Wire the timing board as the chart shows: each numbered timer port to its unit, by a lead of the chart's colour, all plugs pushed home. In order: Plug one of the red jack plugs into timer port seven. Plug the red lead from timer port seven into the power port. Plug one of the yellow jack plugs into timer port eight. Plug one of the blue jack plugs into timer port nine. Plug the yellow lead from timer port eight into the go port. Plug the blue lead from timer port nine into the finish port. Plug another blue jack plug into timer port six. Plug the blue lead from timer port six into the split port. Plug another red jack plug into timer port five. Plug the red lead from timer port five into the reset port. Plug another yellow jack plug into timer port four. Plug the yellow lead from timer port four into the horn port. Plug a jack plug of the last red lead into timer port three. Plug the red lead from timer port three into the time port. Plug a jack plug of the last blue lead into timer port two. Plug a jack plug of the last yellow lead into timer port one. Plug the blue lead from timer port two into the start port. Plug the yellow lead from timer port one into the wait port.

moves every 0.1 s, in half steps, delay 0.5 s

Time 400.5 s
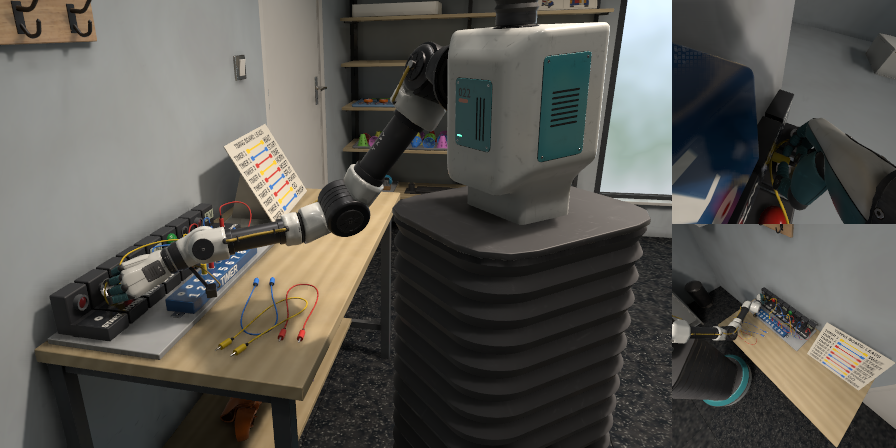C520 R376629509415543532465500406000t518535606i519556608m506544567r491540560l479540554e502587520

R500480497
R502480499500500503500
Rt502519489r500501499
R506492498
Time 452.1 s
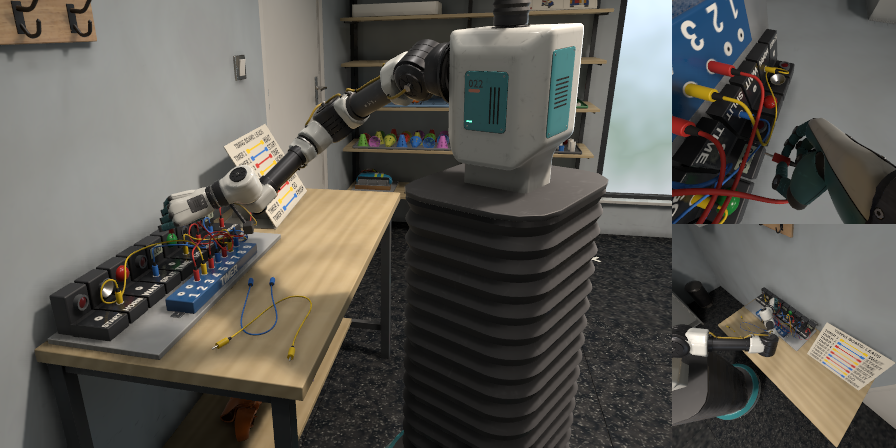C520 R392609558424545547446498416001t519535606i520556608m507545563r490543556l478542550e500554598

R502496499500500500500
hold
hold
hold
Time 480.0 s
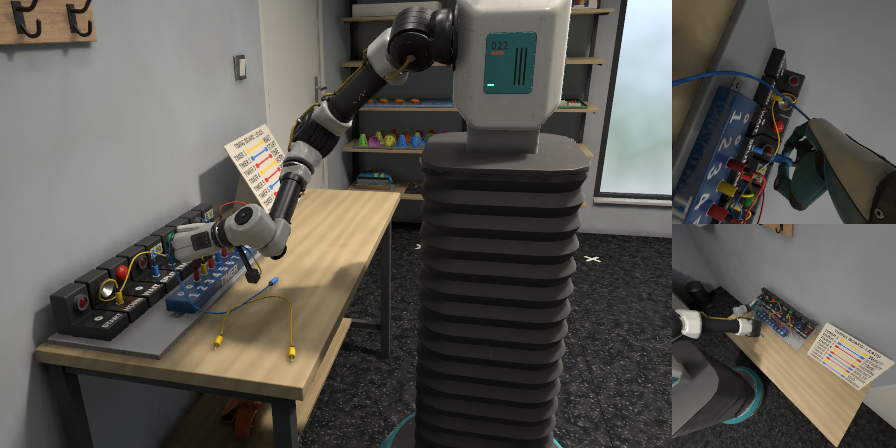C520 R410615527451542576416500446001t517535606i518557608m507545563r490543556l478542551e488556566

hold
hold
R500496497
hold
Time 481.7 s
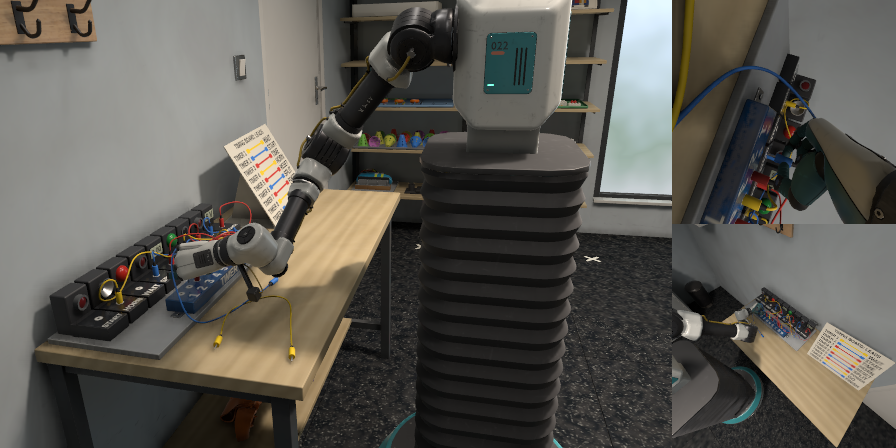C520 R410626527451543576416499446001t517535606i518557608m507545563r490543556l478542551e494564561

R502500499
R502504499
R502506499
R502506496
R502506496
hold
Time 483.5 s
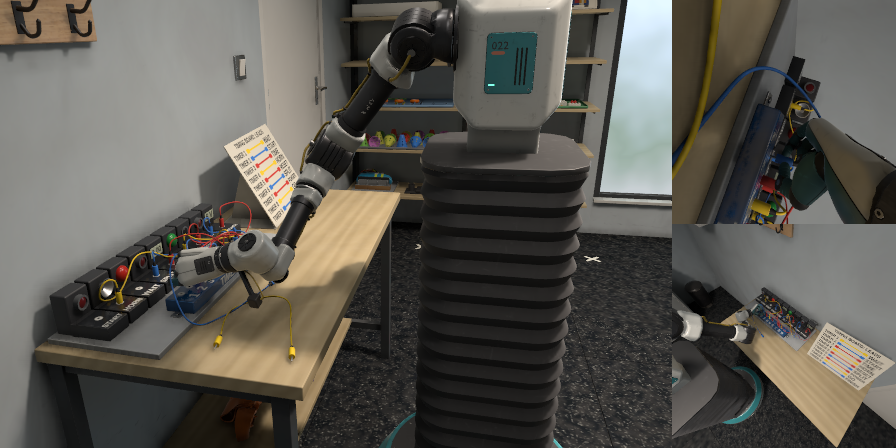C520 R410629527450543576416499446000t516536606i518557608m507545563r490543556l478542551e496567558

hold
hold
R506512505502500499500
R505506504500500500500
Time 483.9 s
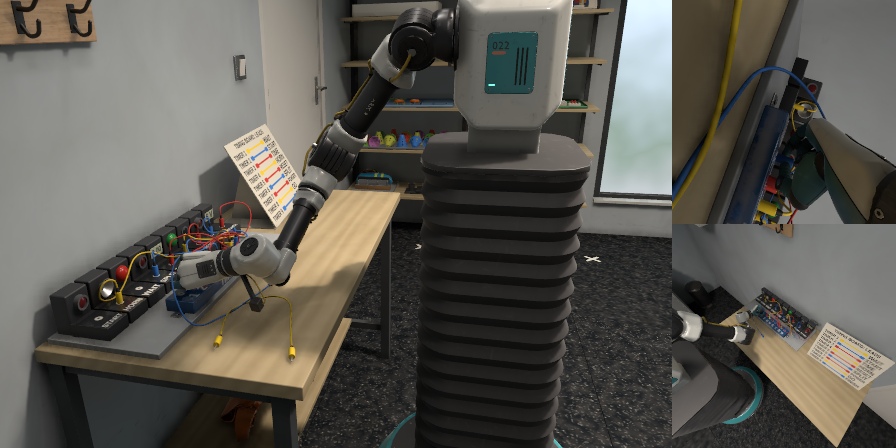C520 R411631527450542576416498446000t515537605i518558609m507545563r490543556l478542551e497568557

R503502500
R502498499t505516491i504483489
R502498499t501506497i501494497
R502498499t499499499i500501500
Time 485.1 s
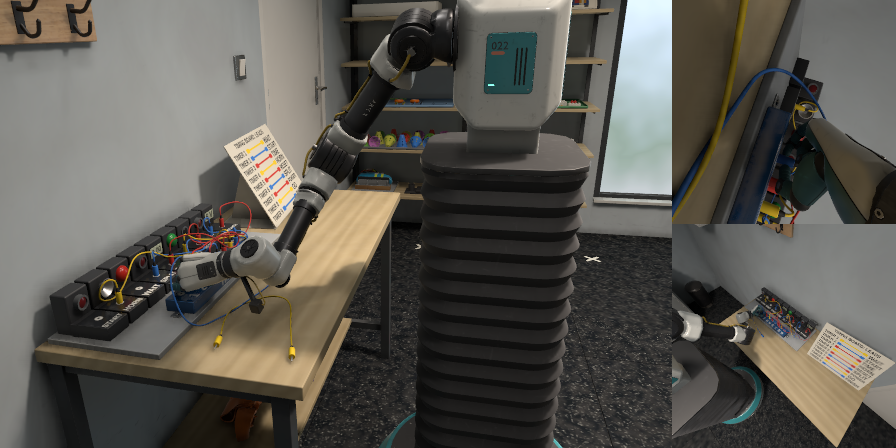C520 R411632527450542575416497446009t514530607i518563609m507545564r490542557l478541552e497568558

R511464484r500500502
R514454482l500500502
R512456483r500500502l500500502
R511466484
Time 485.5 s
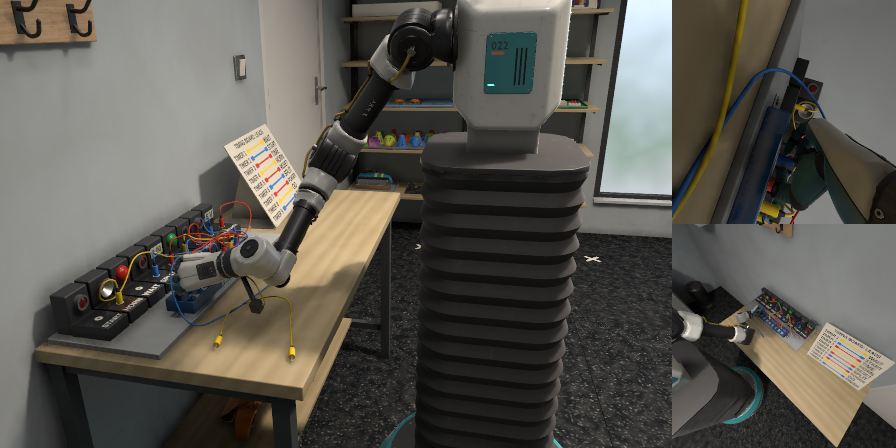C520 R411631527450542575416497446012t517528606i517566608m507544571r490540563l478539557e497568558

R507478490
hold
R500496497
hold
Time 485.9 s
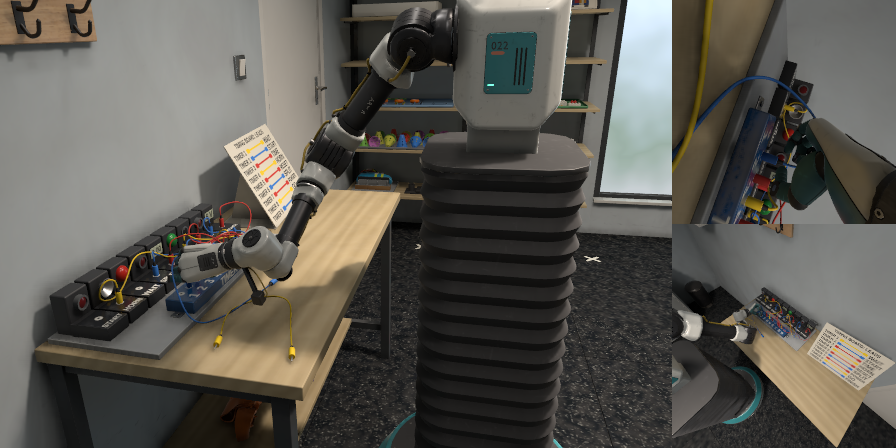C520 R413624524450543575416497445011t517529606i517566608m507543574r490540565l478540559e495566560

Rr499499500
hold
R503490498
R504480495
R509468485
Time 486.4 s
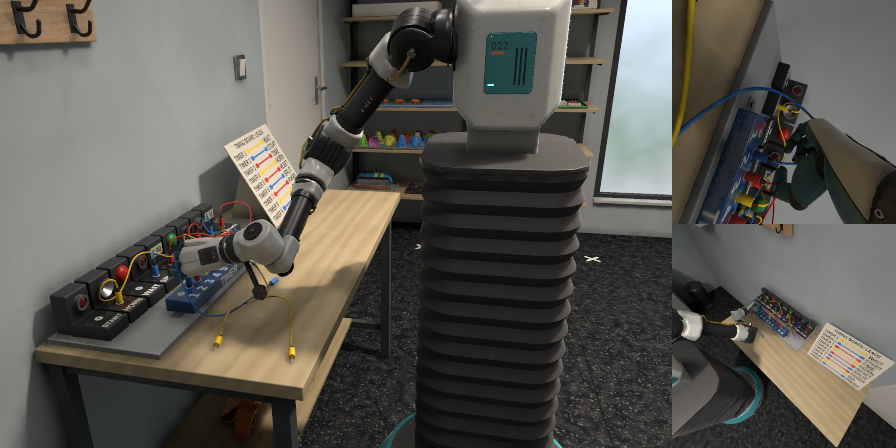C520 R414621522450542575416497446011t517529606i517566608m507543574r490540566l478540560e494564561

R518460471r500501500
R530458454
R539464442r501501500
R537474444
R529482455
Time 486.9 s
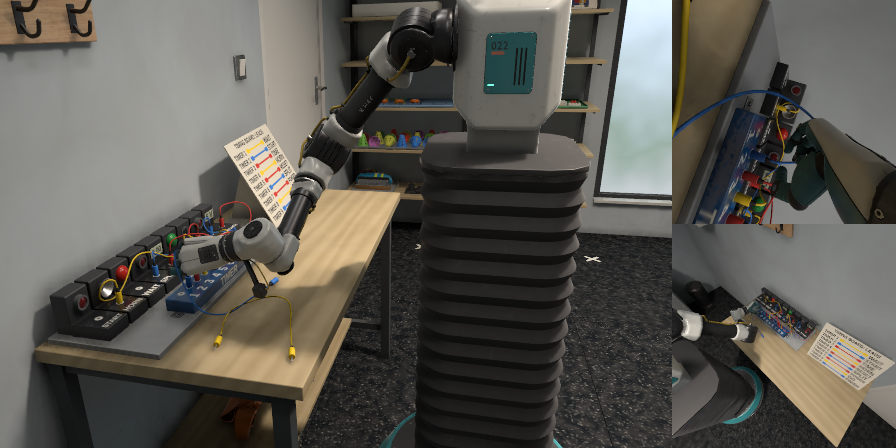C520 R414619522450542575416497446011t517529606i517566608m507543574r489539566l478539560e494563562

R516490475
R507494490
hold
hold
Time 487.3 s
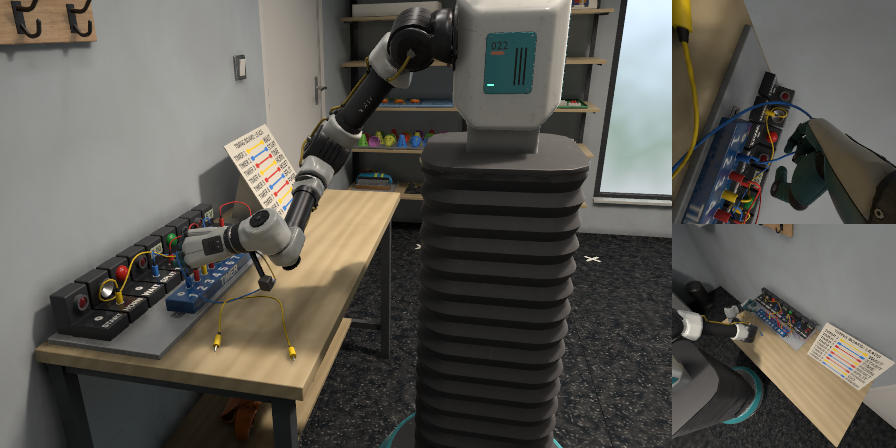C520 R419612514450542575416497446011t517529606i517566608m507543574r490540566l478540560e494565560

hold
hold
R502498499i500500499
hold
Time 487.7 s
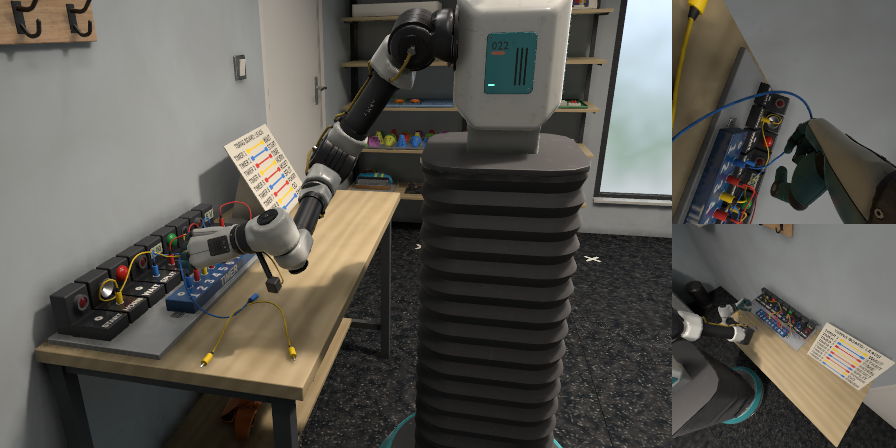C520 R423610508450542575416497446011t517529606i517565608m507543574r490540566l478540560e497569556

hold
hold
R503498498496502501500
R504500495490504497500
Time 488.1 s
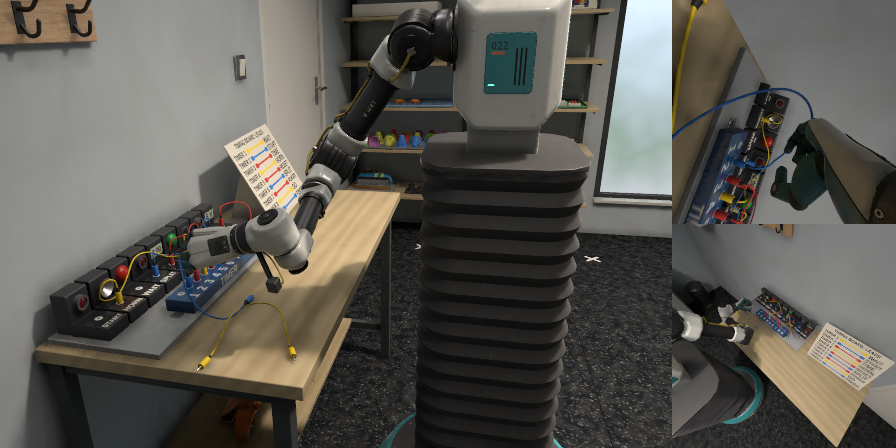C520 R423610508450542575416497446011t517529606i517565608m507543574r490540566l478540560e497569556

R507502492484504495500i500501501
R507502490477506493500
R509504488470508490500
R509504485467508490500
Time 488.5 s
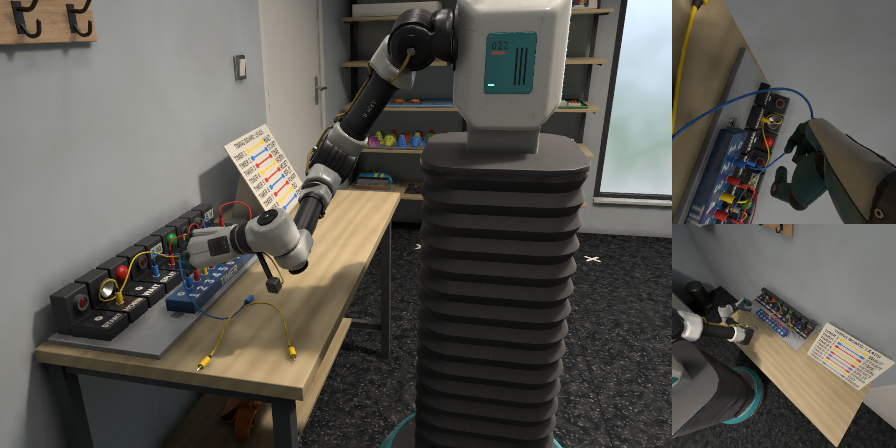C520 R423610508450543575416497446011t517529606i518565607m507543574r490540566l478540560e497569556

R509506485466508488500
R509504485466508488500
R510506487466510488500
R510506487466510488500
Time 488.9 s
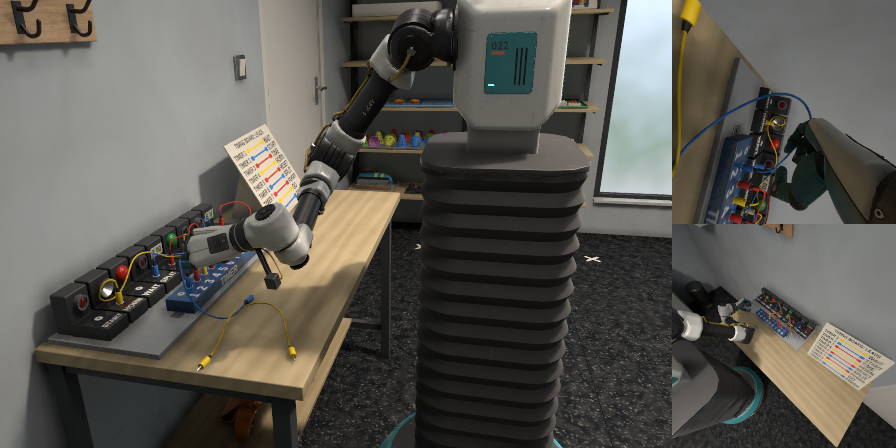C520 R425612506456558569413493451011t517529606i518566608m507543574r490540566l478540560e495567557

R509506485466508488500
R509506488466508488500
R509508488463510488500
R509508488463510488500i500499500
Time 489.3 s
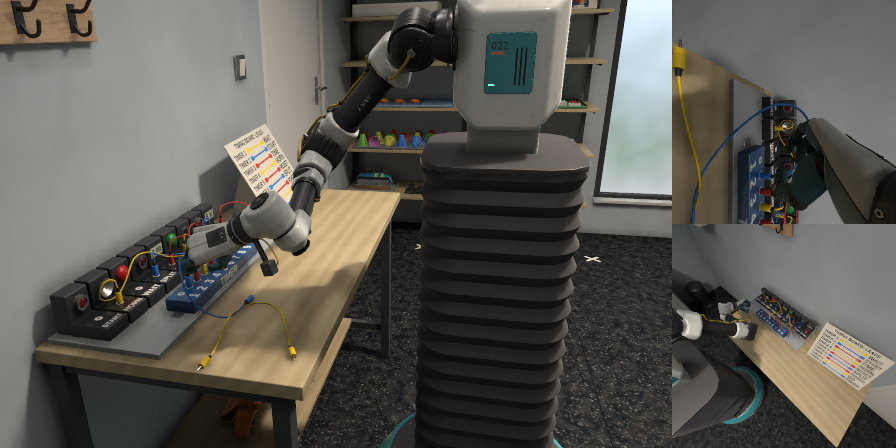C520 R427615502466577554409489459011t517529606i518566608m507543574r490540566l478540560e490561561

R509508488466510488500
R510508487466508488500
R510508487463508488500
R509510488463510488500
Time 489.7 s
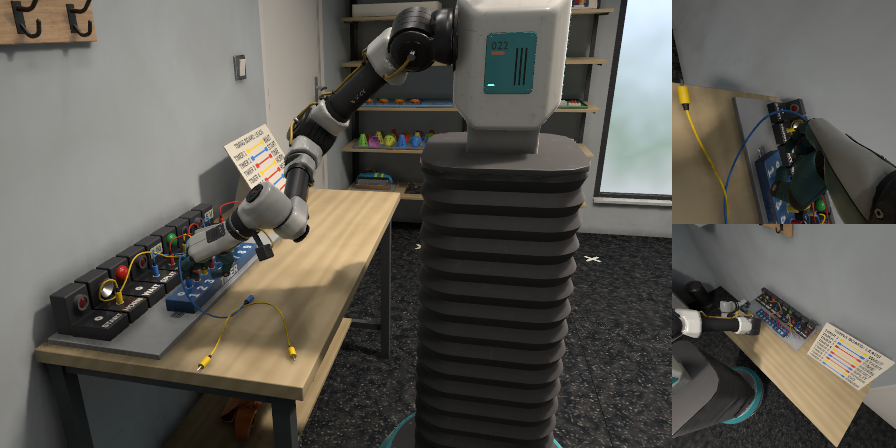C520 R429617500475590536406487467011t517529606i518566608m507543574r490540566l478540560e485554565

R509510488466510488500
R509510488466510488500
R509510488465508487500
R509512488463508488500
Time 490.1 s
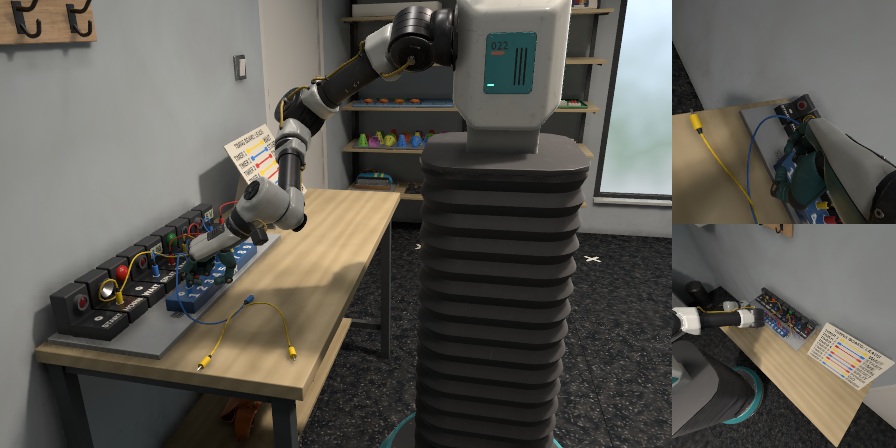C520 R431620496486599509403488478011t517529606i518565608m507543574r490540566l478540560e477540569

R510516490466510488500
R510518490470508490500
R507520492475506494500
R505522494481504495500
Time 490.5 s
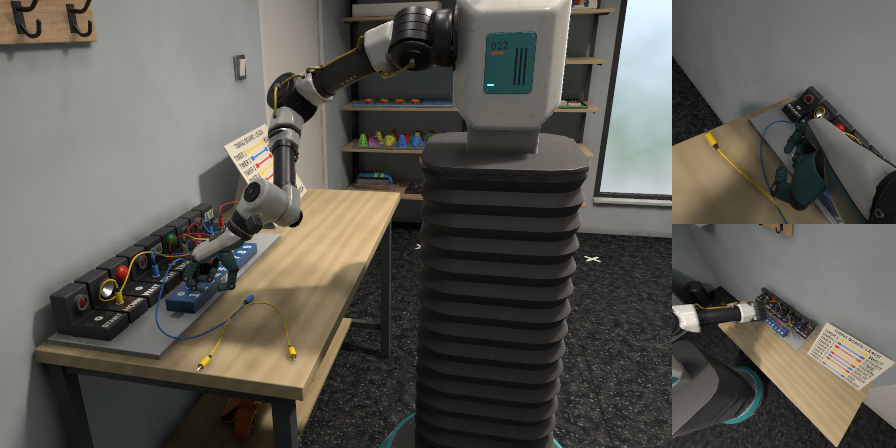C520 R433623493495599484401493487011t517529606i518565608m507543574r490540566l478540560e474533570

R504522495489502496500
R502516496
hold
R503500498
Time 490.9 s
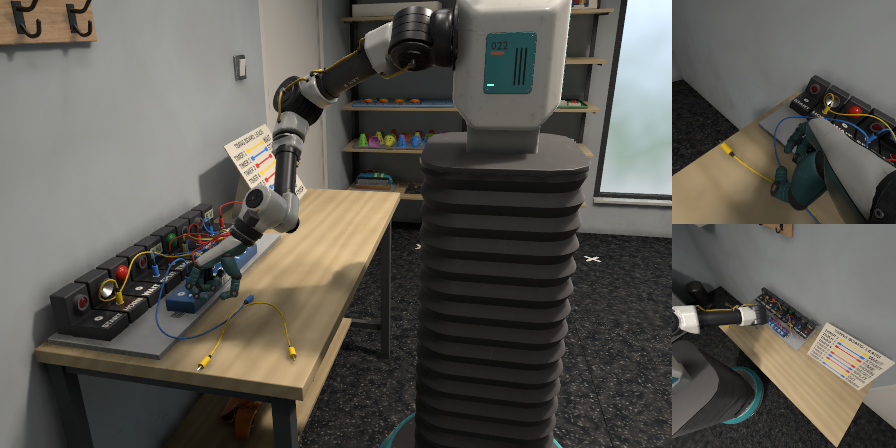C520 R435627490500593462400498494011t517529606i518565608m507543574r490540566l478540560e480539574

hold
hold
R500494490500506500500
R501492479500512500500
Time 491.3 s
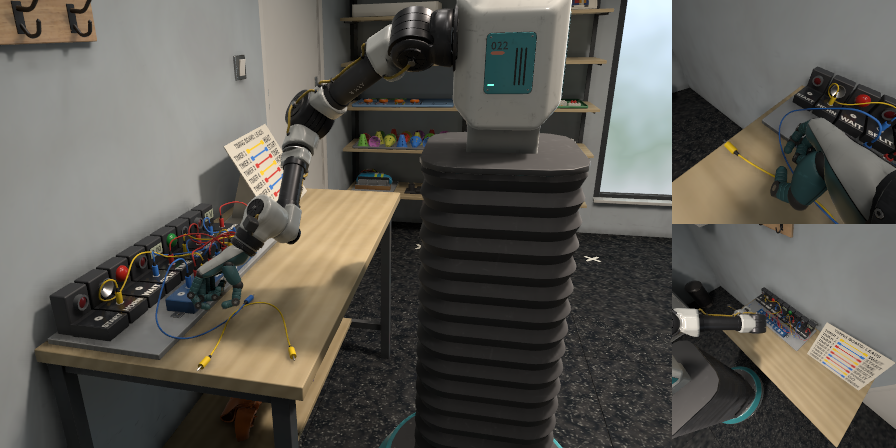C520 R435631489502591458400500495011t517529606i518565608m507543574r490540566l478540560e484545574

R504488462500518500500
R505486451500524500500
R505484441503530500500
R505490438503532500500
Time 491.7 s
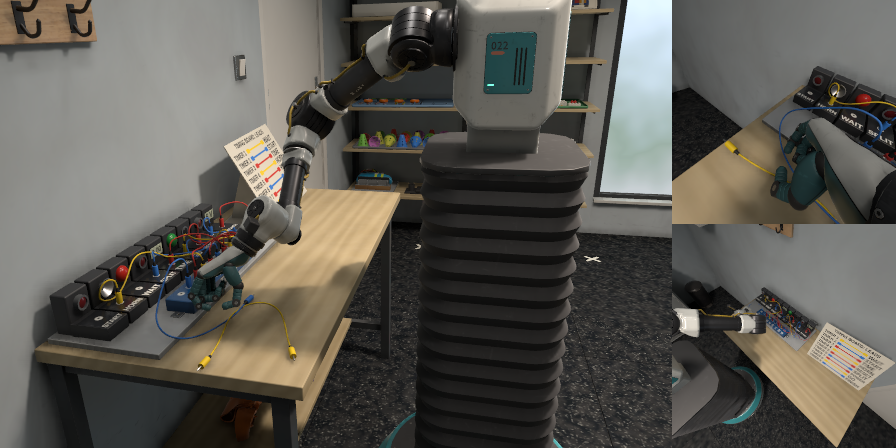C520 R435631489502591458400500496011t517529606i518565608m507543574r490540566l478540560e485546574

R504498446502526499500
R504506462500518500500
R503510478500512500500
R503512490
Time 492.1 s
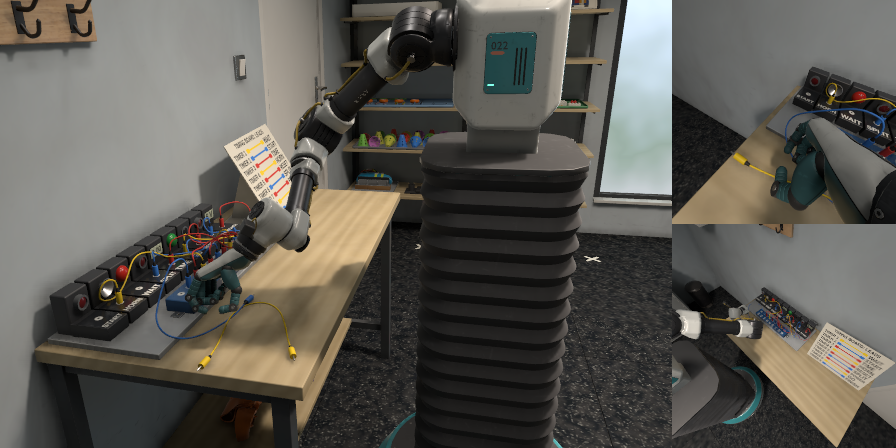C520 R436629481495590458401500511011t517529606i518565608m507543574r490540566l478540560e489554570

R502506496
hold
hold
R500504493
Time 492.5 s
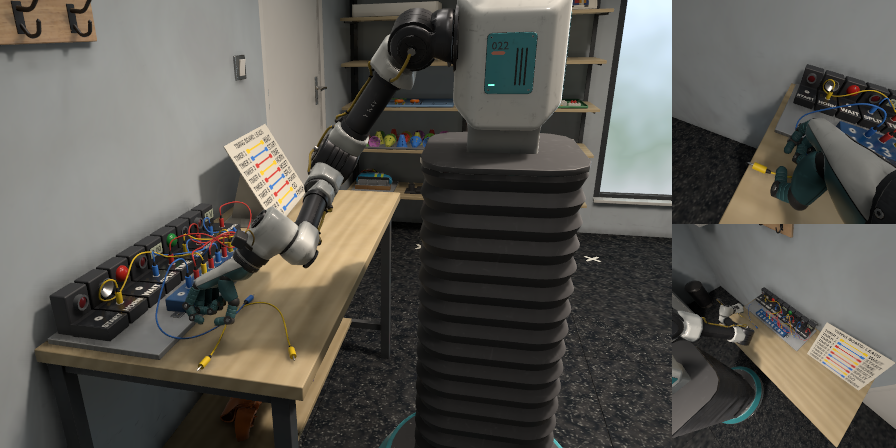C520 R436630471489591460404500528011t517529606i518565608m507543574r490540566l478540560e498569557

R496516485
R495530476501498502500
R492540470
R493542475498498501500
R497538482
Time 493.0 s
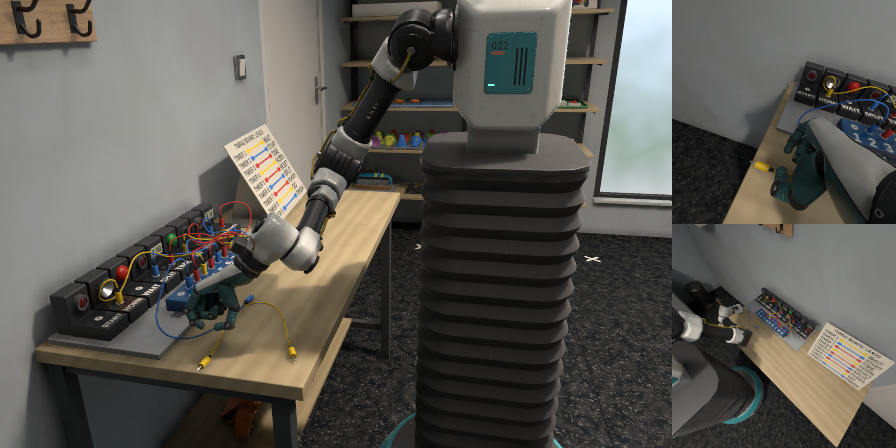C520 R436631470488591460404500529011t517529606i518565608m507543574r490540566l478540560e500572553

R498530491
R502522496
R502514499
R501506502
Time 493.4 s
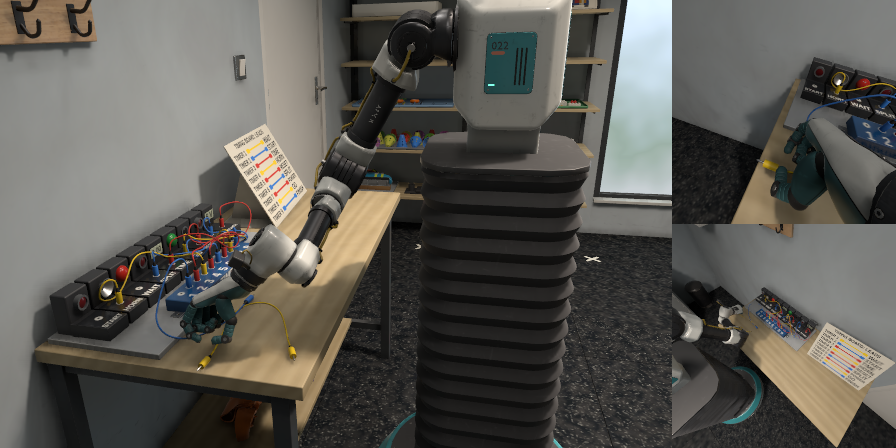C520 R434638466488591460404500528011t517529606i518565608m507543574r490540566l478540560e503575546

R501502502
Ri500501500
hold
Rt499505500i500495500
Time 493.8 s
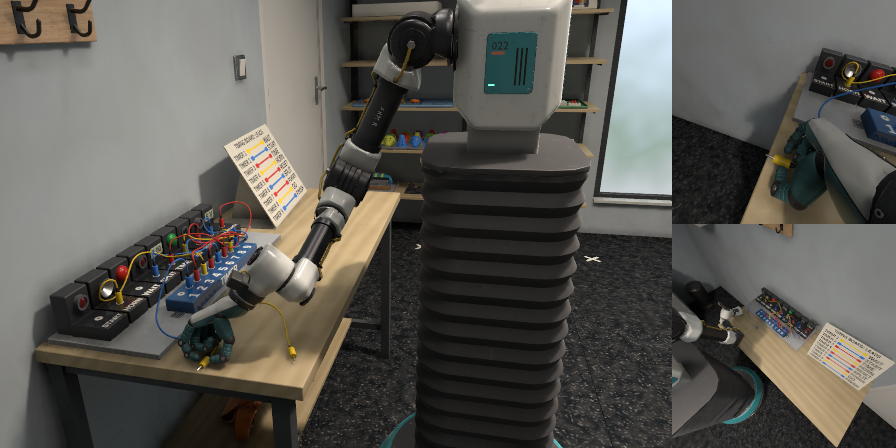C520 R434645463488591459404500528011t517529606i518565608m507543574r490540566l478540560e506578541

Ri500496500
Ri500495500
Ri501495500
Rt500502501
Ri501496501
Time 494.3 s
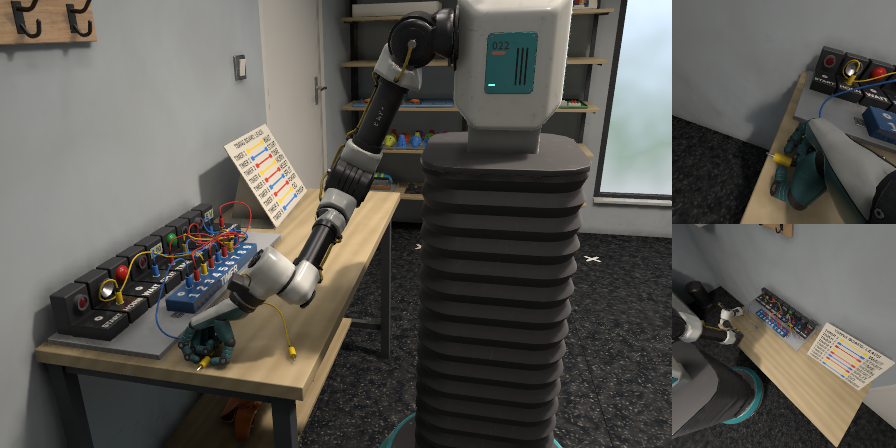C520 R434646463488590459404500528010t518529606i518565607m507543574r490540566l478540560e506578540

Rt500499500i500499500l501500499
Rt500502498i500497498m500500498r500500498l501500498
Rt500505497i501494496m500500497r500500497l501500497
Rt500506497m500500497
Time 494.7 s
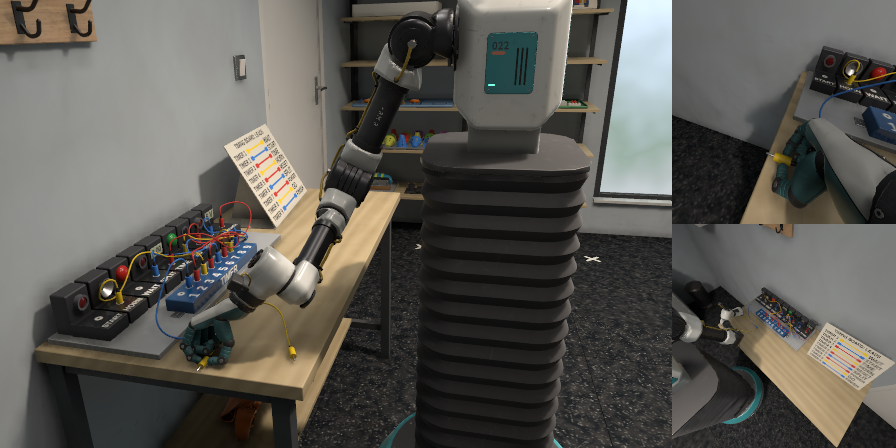C520 R433646463488590459404500528003t518533606i519559608m507543574r490540566l478540560e506578540

Rt500507497i501493497m500500497r500500497l500500497
Rm500500497r500500497
Rm500500497l500500498
Rm500500497r500500497l500501498
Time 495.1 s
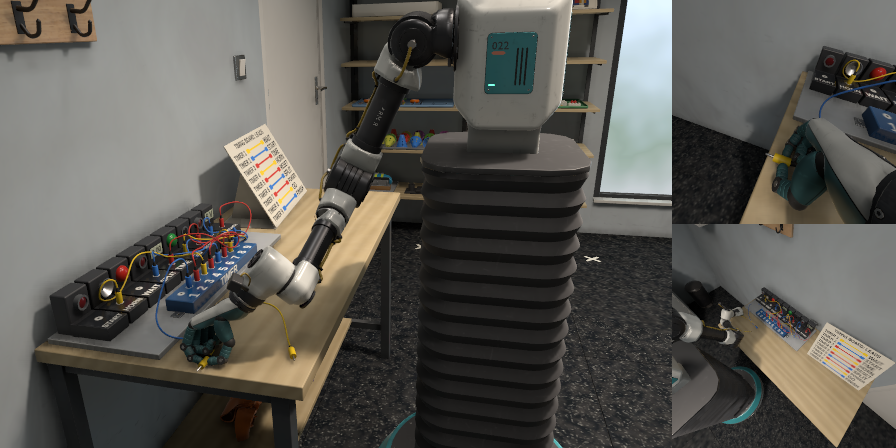C520 R433646463488591459404500528001t518534605i519557607m507543572r490540564l479540558e506578540

hold
R503498500t501508496i502492496m500500497r500500497l500501498
R503488500t502514493i503486493r499501498l500501498
R501474502t502515492i503485492m500501498
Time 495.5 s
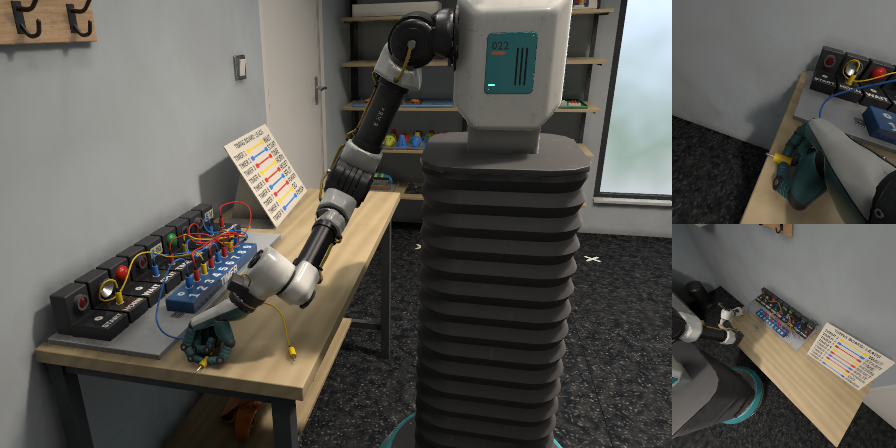C520 R433646463488590459404500528000t518535605i519557607m507543568r491540561l479540555e506578540

R500454503504498502500t501511495i502490495m500501498r500501498l500501498
R498440507507496502500t500507496i501493496r500501498
R494434512514494502500i501493496m500501498
R490436520520492503500m500501499r500502499
R487446525526488505500t501509495i502491495
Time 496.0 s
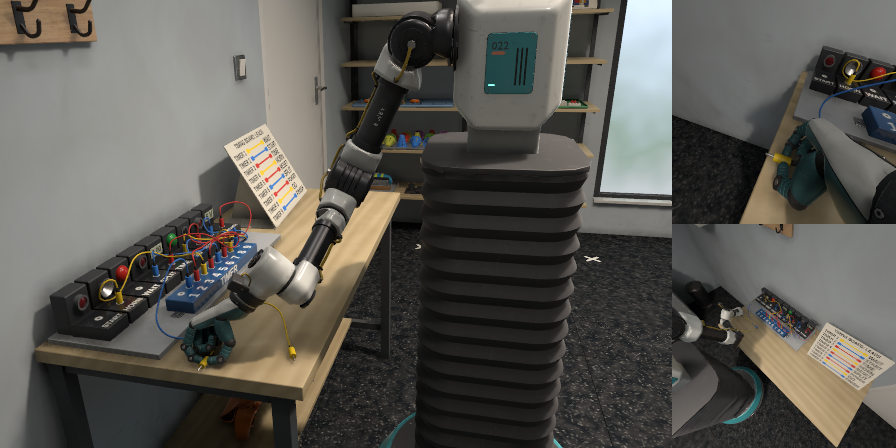C520 R434645463488591459404500528000t518535605i519556607m507543565r490541558l478541552e505577541

R485456529530486507500t501508496i502492495
R484462532530484507500i501493496
R484464535532484506500
R483466533533484507500
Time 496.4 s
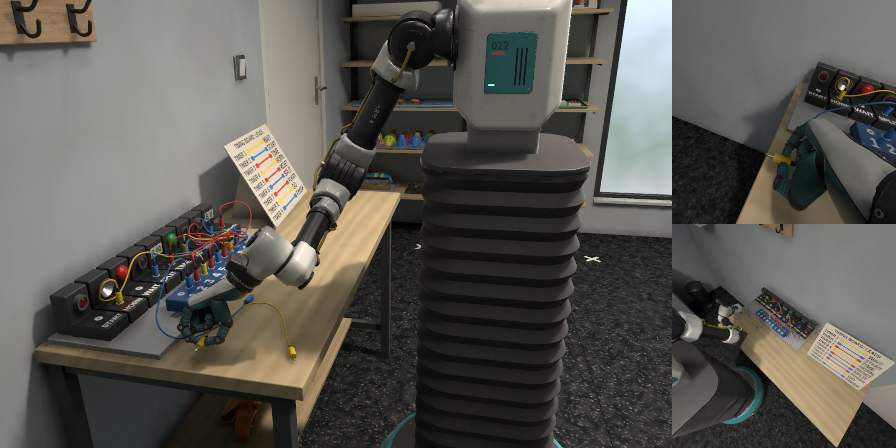C520 R432633466488593466403496524001t518535606i519557607m507545563r490542556l478542551e499573547

R484472532533486507500
R484472532533486507500
R484474532532484506500
R486476534532484506500
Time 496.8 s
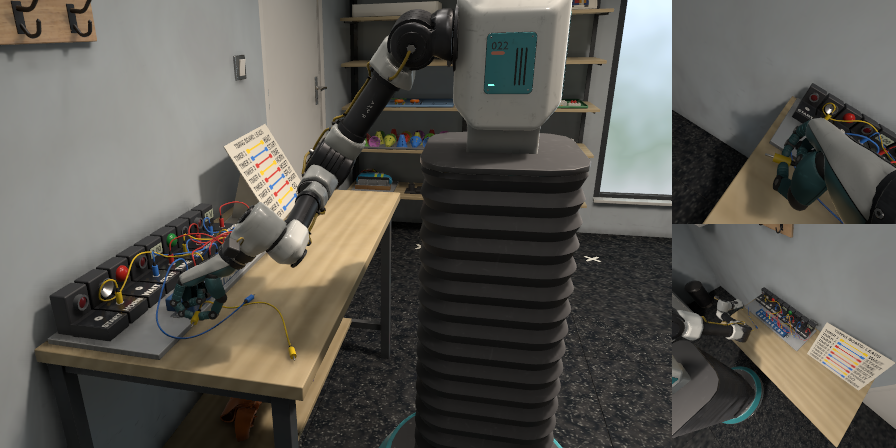C520 R429624474486598485401488512001t518535606i519557607m507545562r490543555l478542551e493567552

R486478534532486508500
R484480535532486508500
R486482534532486506500
R486482534533484507500
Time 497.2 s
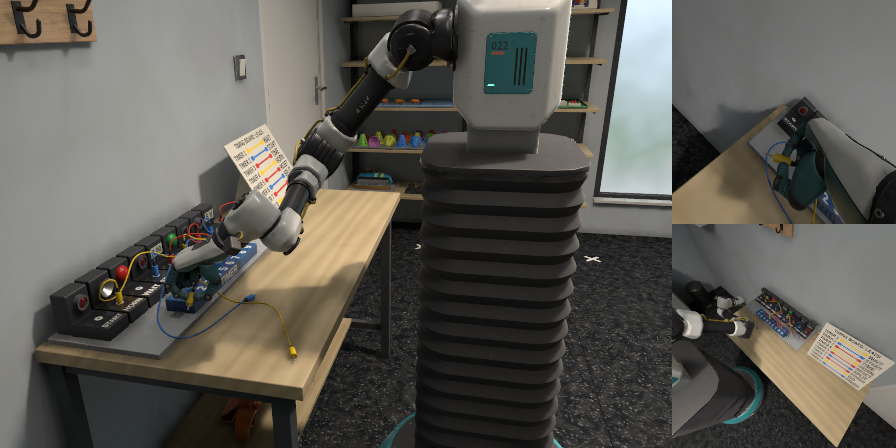C520 R425619481482598505402482499001t518535606i519557607m507545562r490543555l478542551e489564553

R486484534533484507500
R484486535533486507500
R484488535530486507500
R487492535532484506500
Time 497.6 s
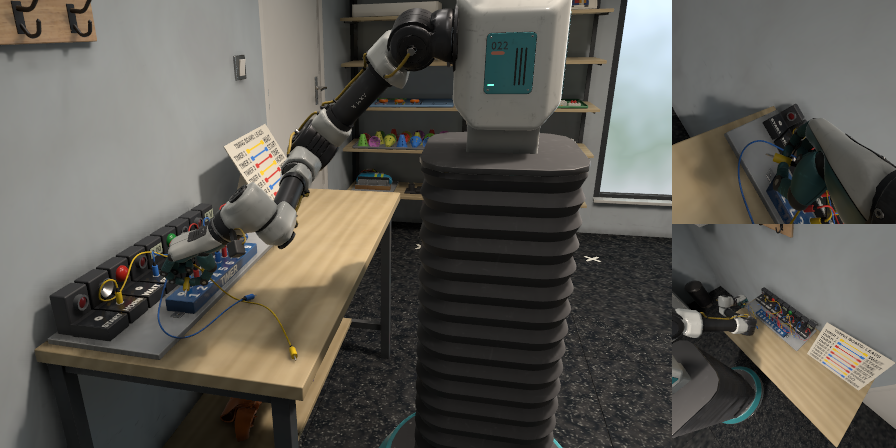C520 R421615489476594525404479484001t518535606i519557607m507545562r490543555l478542551e486560556

R486492534533484507500
R486494534532486508500
R487496535532486508500
R487498535532484506500
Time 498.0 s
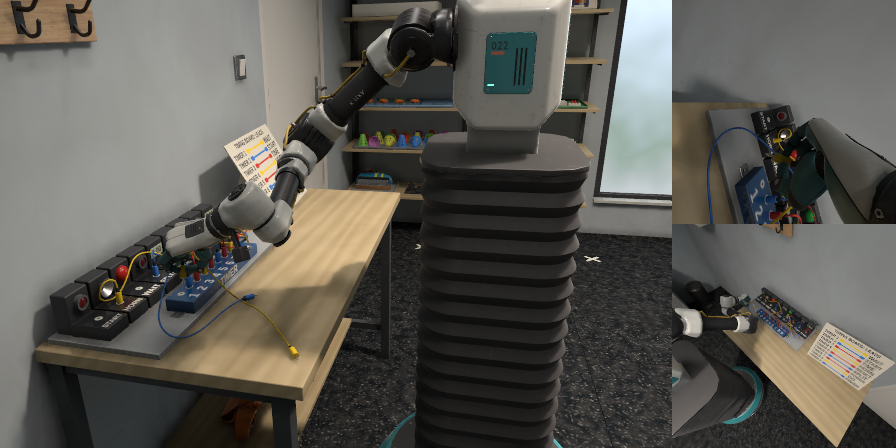C520 R418611498467584544407481468001t518535606i519557607m507545562r490543555l478542551e484556558

R485502537532484506500
R486506534530486507500
R489514531528488506500
R491520525521490504500
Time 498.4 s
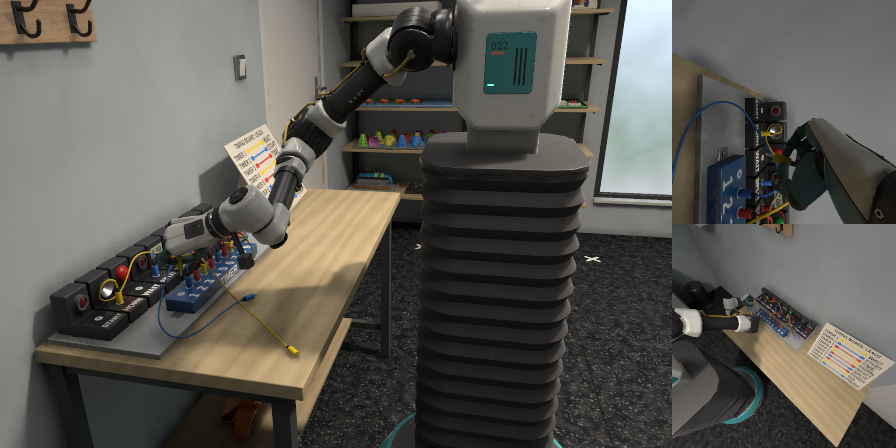C520 R414610506457569558413486453001t518535606i519557607m507545562r490543555l478542551e483554561

R495522516515492503500
R498518507
R501514502503498500500i502491496
R502506499
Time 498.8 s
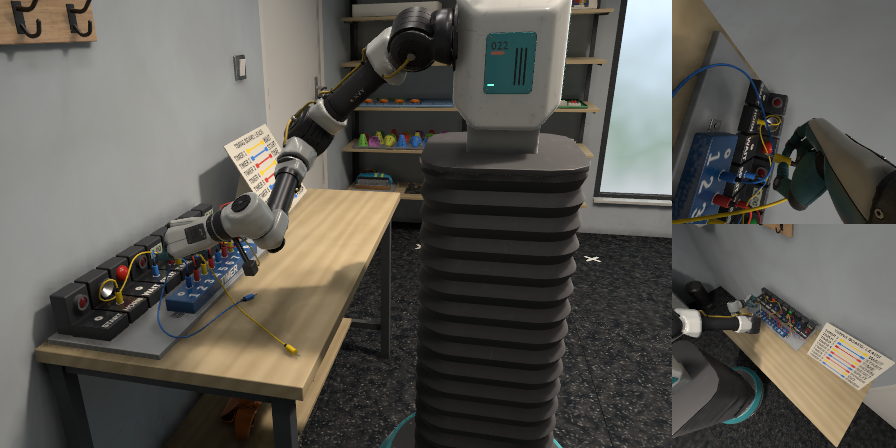C520 R409610515446550568420495440001t518535606i519557607m507545562r490543555l478542551e485555564

hold
hold
hold
hold
